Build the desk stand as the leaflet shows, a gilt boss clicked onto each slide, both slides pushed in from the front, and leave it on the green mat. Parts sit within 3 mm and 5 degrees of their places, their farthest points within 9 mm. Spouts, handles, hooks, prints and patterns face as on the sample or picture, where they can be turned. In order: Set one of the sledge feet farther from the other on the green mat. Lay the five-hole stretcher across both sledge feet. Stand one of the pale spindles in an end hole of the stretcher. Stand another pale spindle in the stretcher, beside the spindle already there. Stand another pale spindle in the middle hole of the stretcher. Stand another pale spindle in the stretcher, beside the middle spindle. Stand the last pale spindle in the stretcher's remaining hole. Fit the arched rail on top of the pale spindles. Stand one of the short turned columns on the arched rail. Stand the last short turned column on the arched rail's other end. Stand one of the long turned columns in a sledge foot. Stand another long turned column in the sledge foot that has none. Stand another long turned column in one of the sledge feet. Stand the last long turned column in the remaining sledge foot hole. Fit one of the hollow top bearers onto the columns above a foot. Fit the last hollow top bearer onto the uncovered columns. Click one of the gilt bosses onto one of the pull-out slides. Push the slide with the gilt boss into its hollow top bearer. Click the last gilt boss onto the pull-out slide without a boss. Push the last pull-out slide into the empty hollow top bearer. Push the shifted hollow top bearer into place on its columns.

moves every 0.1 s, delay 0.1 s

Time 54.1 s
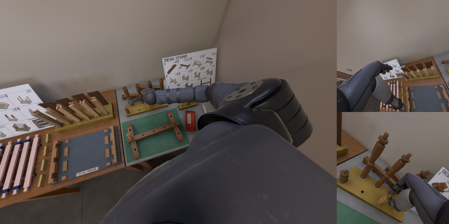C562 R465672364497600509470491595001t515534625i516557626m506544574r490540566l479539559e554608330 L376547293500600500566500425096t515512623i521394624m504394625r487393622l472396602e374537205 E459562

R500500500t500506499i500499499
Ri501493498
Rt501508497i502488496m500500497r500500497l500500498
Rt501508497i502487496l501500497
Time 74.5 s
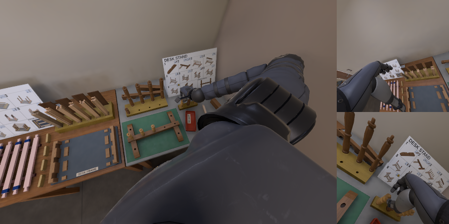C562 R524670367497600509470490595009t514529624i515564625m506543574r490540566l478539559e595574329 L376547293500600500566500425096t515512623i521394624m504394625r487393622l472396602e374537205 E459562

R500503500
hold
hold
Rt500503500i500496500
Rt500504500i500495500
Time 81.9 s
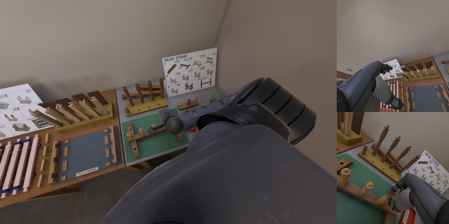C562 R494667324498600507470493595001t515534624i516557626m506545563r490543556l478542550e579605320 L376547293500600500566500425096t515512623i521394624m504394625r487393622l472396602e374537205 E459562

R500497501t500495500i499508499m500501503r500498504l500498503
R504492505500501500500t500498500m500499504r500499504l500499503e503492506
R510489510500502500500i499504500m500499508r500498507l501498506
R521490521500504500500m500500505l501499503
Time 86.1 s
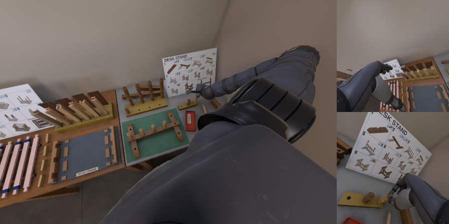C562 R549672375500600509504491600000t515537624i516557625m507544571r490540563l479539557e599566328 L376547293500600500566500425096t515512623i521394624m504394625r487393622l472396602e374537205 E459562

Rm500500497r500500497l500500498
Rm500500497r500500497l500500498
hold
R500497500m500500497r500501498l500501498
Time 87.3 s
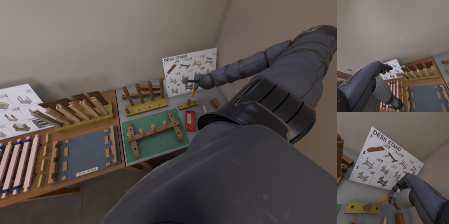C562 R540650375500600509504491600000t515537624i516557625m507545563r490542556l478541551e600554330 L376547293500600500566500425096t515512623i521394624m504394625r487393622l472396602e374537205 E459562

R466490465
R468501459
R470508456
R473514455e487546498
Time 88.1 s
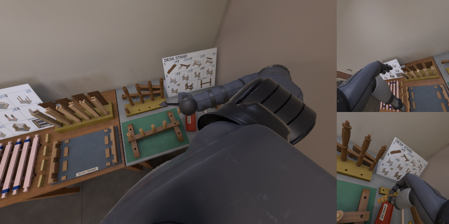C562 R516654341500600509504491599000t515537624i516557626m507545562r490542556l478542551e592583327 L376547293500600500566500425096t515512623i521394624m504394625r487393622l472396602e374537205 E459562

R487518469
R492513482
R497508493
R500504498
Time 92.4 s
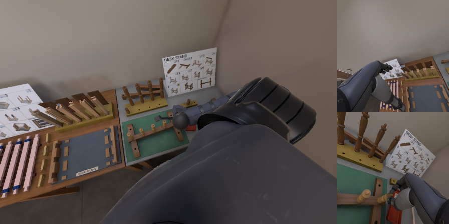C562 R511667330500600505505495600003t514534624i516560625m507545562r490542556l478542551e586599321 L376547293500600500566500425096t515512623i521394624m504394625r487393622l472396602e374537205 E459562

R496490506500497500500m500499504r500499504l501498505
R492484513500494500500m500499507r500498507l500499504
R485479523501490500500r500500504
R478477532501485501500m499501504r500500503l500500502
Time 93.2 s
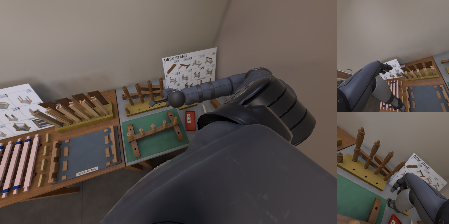C562 R496651349499600505473495596009t514530624i515565625m506544572r490541564l478540557e584589331 L376547293500600500566500425096t515512623i521394624m504394625r487393622l472396602e374537205 E459562

R464474526501481501500m500500502r500499501
R462475522501481501500r500499501l500499501
R460479520501481501500
R458482519501481501500
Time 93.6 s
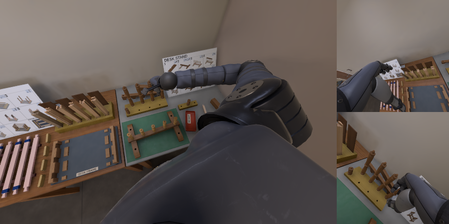C562 R481640359497600506447493585009t514530624i515565625m507544574r490540566l478539559e577586337 L376547293500600500566500425096t515512623i521394624m504394625r487393622l472396602e374537205 E459562

R457488519501481501500
R457494520501481501500
R460502522500481501500
R463507523500483501500e471500510
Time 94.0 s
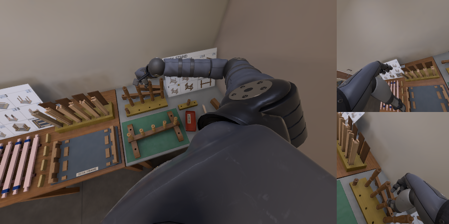C562 R462636368495600505426493567009t514530624i515565625m507544574r490540566l478539559e566587342 L376547293500600500566500425096t515512623i521394624m504394625r487393622l472396602e374537205 E459562

R473508519501487502500e477499507
R483507513501492501500
R493505506
hold
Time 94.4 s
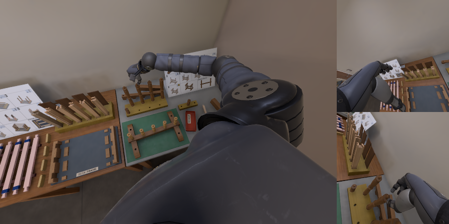C562 R452639375493600504416492553009t514530624i515565625m507544574r490540566l478539559e556587345 L376547293500600500566500425096t515512623i521394624m504394625r487393622l472396602e374537205 E459562

hold
hold
hold
R501503500
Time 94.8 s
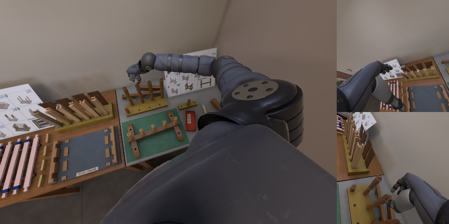C562 R452639375493600505416491553009t514530624i515565625m507544574r490540566l478539559e555587345 L376547293500600500566500425096t515512623i521394624m504394625r487393622l472396602e374537205 E459562

R502506500
R502509499500499500500
R501511499
R501510499
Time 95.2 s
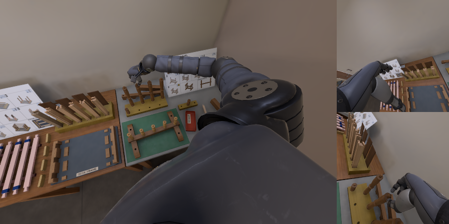C562 R452642375493600504415492553009t514530624i515565625m507544574r490540566l478539559e555588345 L376547293500600500566500425096t515512623i521394624m504394625r487393622l472396602e374537205 E459562

R500507500
R500503500
hold
Rt501504500i501496500
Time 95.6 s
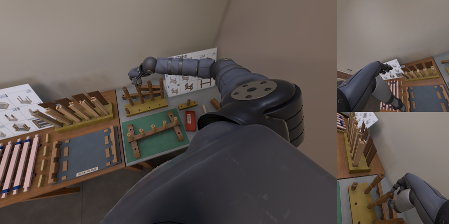C562 R452645374493600504415492553009t514530624i515565625m507544574r490540566l478539559e555589344 L376547293500600500566500425096t515512623i521394624m504394625r487393622l472396602e374537205 E459562

Ri501495500
Rt500504500i500495500
Rt500504500i500495500
Rt500504500i500499500
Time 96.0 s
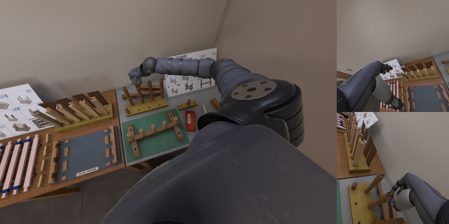C562 R452644374493600504415492553003t515533624i516560626m507544574r490540566l478539559e555589344 L376547293500600500566500425096t515512623i521394624m504394625r487393622l472396602e374537205 E459562

Rt500505500
Rt500505500
Rt500506500
Rt500506499
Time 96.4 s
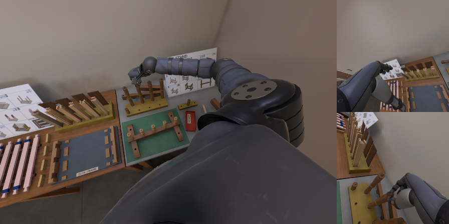C562 R452644374493600504415492553001t515537625i516561626m506544574r490540566l478539559e555589344 L376547293500600500566500425096t515512623i521394624m504394625r487393622l472396602e374537205 E459562

Rt501504498i501494498
Rt501507497i502489497m500500498r500501498l501501498
Rt501509497i502488497m500500497r500500497
Rm500500497r500500497l501501497
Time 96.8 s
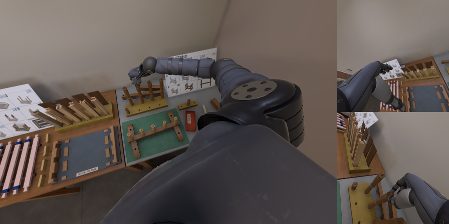C562 R452644374493600504415492553000t515538624i516560626m507544573r490541565l479539558e555589344 L376547293500600500566500425096t515512623i521394624m504394625r487393622l472396602e374537205 E459562

Rm500500497r500500497
Rm500500497r500500497l501500498
Rm500500497r500500497l500500498
hold
Rm500500497r500501497l500500498
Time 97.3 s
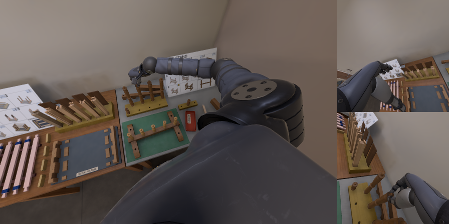C562 R452644374493600504415492553000t515538625i516560626m507544568r490540561l479540555e555589344 L376547293500600500566500425096t515512623i521394624m504394625r487393622l472396602e374537205 E459562

R500499500
R500496500m500500497r500501497l500501498
R501491498500499500500
R502485495500497500500i501491497m500500497r500501498l500501498
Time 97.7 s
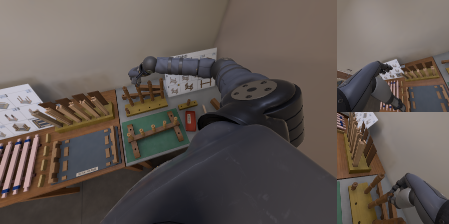C562 R453643374493600504415492552000t515538625i516559626m507544565r490541557l478541552e555588344 L376547293500600500566500425096t515512623i521394624m504394625r487393622l472396602e374537205 E459562

R505479488500494500500
R509474482500491500500
R512471475500487500500
R514470469500484500500
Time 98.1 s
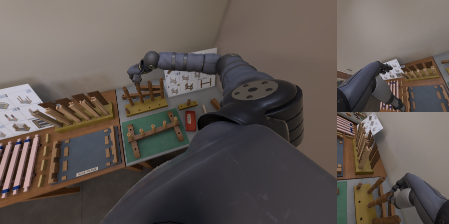C562 R455634369493600504410492543000t515538625i516559626m507544563r490542556l478541551e559585345 L376547293500600500566500425096t515512623i521394624m504394625r487393622l472396602e374537205 E459562

R516469465500482500500
R517469464499481500500
R516469464499481500500
R516469464499481500500
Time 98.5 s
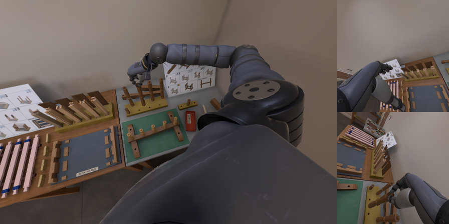C562 R462621354492600502402492519000t515539625i516559626m507544563r490542556l478541551e568577345 L376547293500600500566500425096t515512623i521394624m504394625r487393622l472396602e374537205 E459562

R516468464500481500500
R516469464500481500500
R516469464499481500500
R515470465499481500500
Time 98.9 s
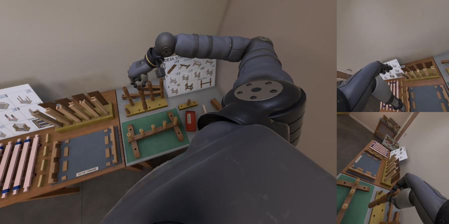C562 R470607337491600500401491488000t515539625i516559626m507544563r490542556l478541551e576568345 L376547293500600500566500425096t515512623i521394624m504394625r487393622l472396602e374537205 E459562

R513474470499484500500
R510479476499487500500t502509497m500501500r499501500l500501500e503488501
R507485484499491500500e501491501
R504491490500494500500
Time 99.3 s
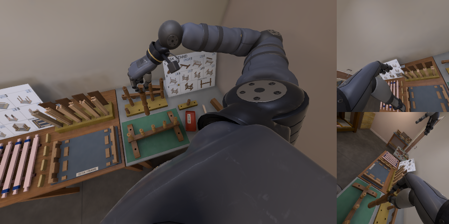C562 R474598327491600498405491470000t515539625i516559626m507545563r490542556l478542551e578564345 L376547293500600500566500425096t515512623i521394624m504394625r487393622l472396602e374537205 E459562

R502496495
hold
R500500500499500500500
hold
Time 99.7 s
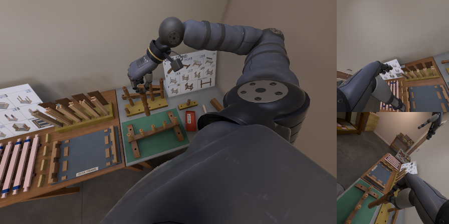C562 R475596325492600498406491466000t516539625i516559626m507545563r489543556l478542551e579563345 L376547293500600500566500425096t515512623i521394624m504394625r487393622l472396602e374537205 E459562

hold
hold
Re499506499
Re497514498
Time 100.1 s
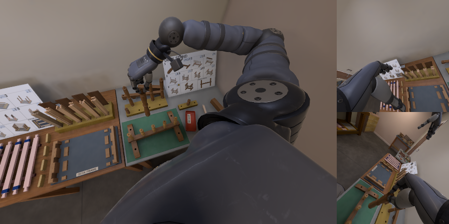C562 R475596325492600497406491466000t516539625i516559626m507545563r489543556l478542551e578563345 L376547293500600500566500425096t515512623i521394624m504394625r487393622l472396602e374537205 E459562

Re495522497
Re493526496
R500499500e492526496
Re490528495
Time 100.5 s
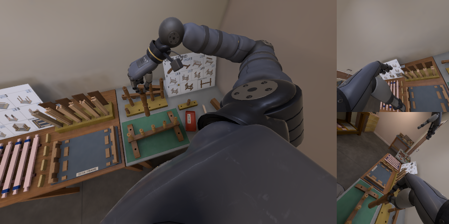C562 R475597325491600497406491467000t516539625i516559626m507545563r489543556l478542551e577572344 L376547293500600500566500425096t515512623i521394624m504394625r487393622l472396602e374537205 E459562

Re487532493
R500500499e484534491
Re481536489
Re478536488
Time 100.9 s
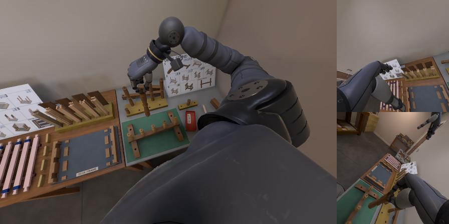C562 R475596325491600497406491467000t516539625i516559626m507545563r489543556l478542551e572585341 L376547293500600500566500425096t515512623i521394624m504394625r487393622l472396602e374537205 E459562

Re474536486
R499500500501499500500e471535485
Re474528486
hold
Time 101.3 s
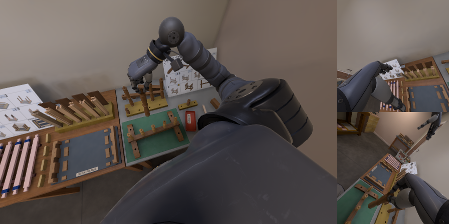C562 R475596325491600497406491466000t516539625i516559626m507545563r489543556l478542551e562600334 L376547293500600500566500425096t515512623i521394624m504394625r487393622l472396602e374537205 E459562

hold
R501499500
hold
hold
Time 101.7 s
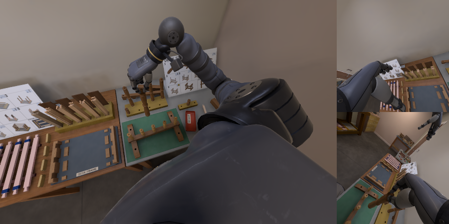C562 R475596325491600497406491466000t516539625i516559626m507545563r489543556l478542551e558604333 L376547293500600500566500425096t515512623i521394624m504394625r487393622l472396602e374537205 E459562

B500500498
B500500490
B500500479
B500500467
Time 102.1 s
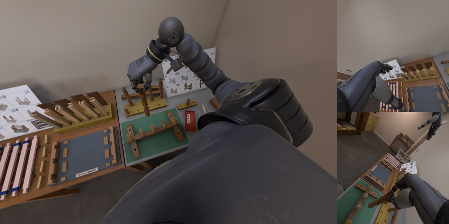C562 R475596325492600497406491466000t516539625i516559626m507545563r489543556l478542551e558604333 L376547293500600500566500425096t515512623i521394624m504394625r487393622l472396602e374537204 E459562

R502500501500501500500 L503500502 B500500457
R503500501 L503500503 B500500448
Rt500506498i500494498m500500501l501499500 B500500440
R501500500t500504499i500495499m500499502r500500502l501499502 B500500433
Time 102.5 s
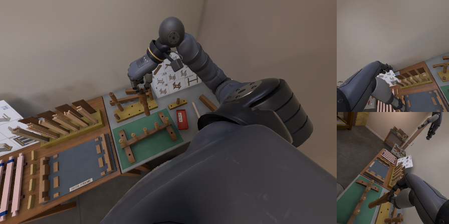C562 R475596325492600497406491467000t516539625i516559626m507545563r489543556l478542551e556603334 L376548293500600500566500425096t515512623i521394624m504394625r487393622l472396602e374537202 E459562

Rm500499503r500499503 B500500428
Ri501495498m500499503l501499503 B500500423
Rm500500503r500499502 L501499500 B500500420
L501499501 B500500419
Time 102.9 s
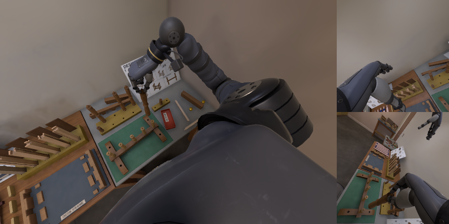C562 R475596325492600497406491467000t515538625i516559625m507544566r490542559l479541554e559603333 L376548293500600500566500425096t515512623i521394624m504394625r487393622l472396602e374537206 E459562

B500500420
B500500421
B500500424
B500500430
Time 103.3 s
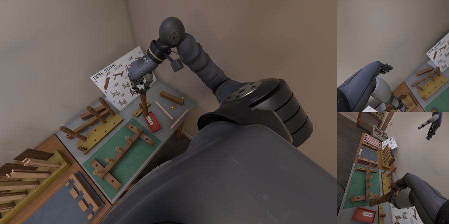C562 R475597325492600497406491467000t515538625i516559625m507544567r490541560l479540554e556603334 L376547293500600500566500425096t515512623i521394624m504394625r487393622l472396602e374537202 E459562

B500500437
L500500498 B500500444
B500500452
B500500462
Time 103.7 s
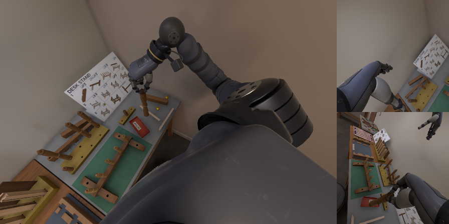C562 R475597325491600497406491467000t515538625i516559625m507544567r490541560l479540554e557603333 L376547293500600500566500425096t515512623i521394624m504394625r487393622l472396602e374537203 E459562

B500500473
L499500498 B500500484
R498499499 L498500497
L498500498
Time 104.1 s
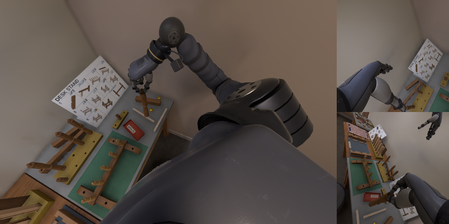C562 R475597325491600497406491467000t515538625i516559625m507544567r490541560l479540554e558603332 L376547293500600500566500425096t515512623i521394624m504394625r487393622l472396602e373537205 E459562

hold
hold
hold
E501500
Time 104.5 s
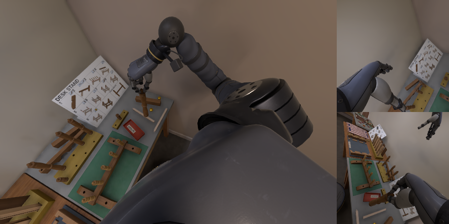C562 R475596325492600498406491467000t515538625i516559625m507544567r490541560l479540554e559603333 L376547293500600500566500425096t515512623i521394624m504394625r487393622l472396602e374537205 E459562

E511500
E533501
E565501
E598501
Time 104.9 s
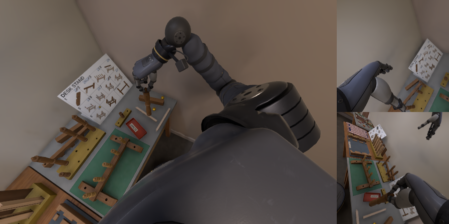C562 R482596327491600498404491474000t515538625i516559625m507544567r490541560l479540554e565603328 L380547302500600500560500420096t515512623i521394624m504394625r487393622l472396602e372537214 E463562

E626501
E644501
E650501
E644501
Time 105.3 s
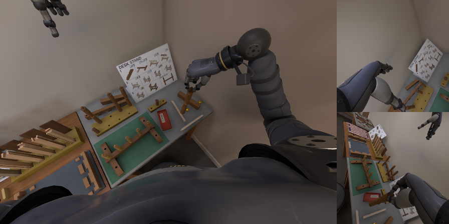C562 R532596324492600503404491526000t515538625i516559625m507544567r490541560l479540554e605603283 L431547353500600500512500401096t515512623i521394624m504394625r487393622l472396602e380537282 E494562

E626500
E597500
E561500
hold
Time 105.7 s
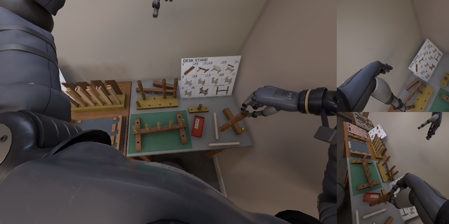C562 R573596296494600506429491570000t515538625i516559625m507544567r490541560l479540554e616603225 L500547372500600500461500408096t515512623i521394624m504394625r487393622l472396602e421537335 E523562

hold
hold
hold
hold
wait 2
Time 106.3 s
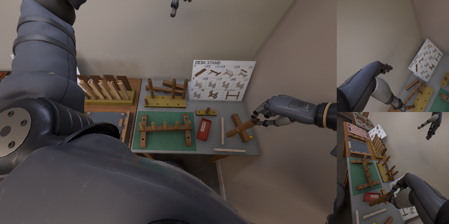C562 R577596291495600507434491575000t515538625i516559625m507544567r490541560l479540554e615603217 L510547371500600500455500411096t515512623i521394624m504394625r487393622l472396602e428537340 E527562

hold
Li501500500r500516501l500505502
Li502500500m501500500r500543492l502529507
Li502500500m502500500r502561465l506557491
Lr503546448l507557463
Ll504531455
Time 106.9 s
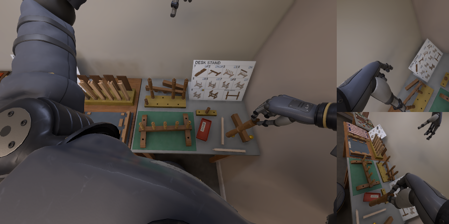C562 R577596291495600507434491575000t515538625i516559625m507544567r490541560l479540554e615603217 L510547371500600500455500411096t515512623i523395624m505394625r488440610l474430608e428537340 E527562

Ll500507469
Ll500500490
Lt500498501i500504501m500502500r500500496l501500495
L499506501t500489501i500514501m500511500
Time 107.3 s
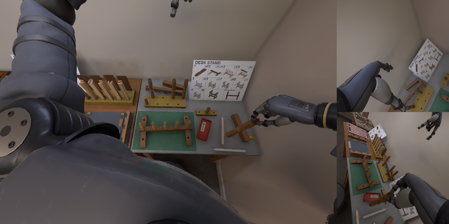C562 R577596291495600507434491575000t515538625i516559625m507544567r490541560l479540554e615603217 L510547371500600500455500411096t515512623i523394624m506394625r490460570l478462562e428537340 E527562

L498514503500499500500t500489501i501514501m500512500
L496529506501498500500t500487500i501511500m500512500
L495542509502497499500t500488500i500511500m500512500
L493551511502497499500t500487500i500511500m500512500
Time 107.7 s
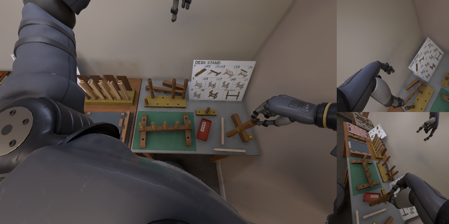C562 R577596291494600507434491575000t515538625i516559625m507544567r490541560l479540554e615603217 L509553373500600501456501410077t515500624i524410626m506406625r490460567l479461559e426540340 E527562

Rt499506498 L493554511502497499500t500486500i500511500m500512500
L493555511502497499500t500488500i500510500m500512500e486521494
L494555511502496499500t500492500i500505500m500505500e487518494
L494555511502496499500t500498500i500504500m500505500
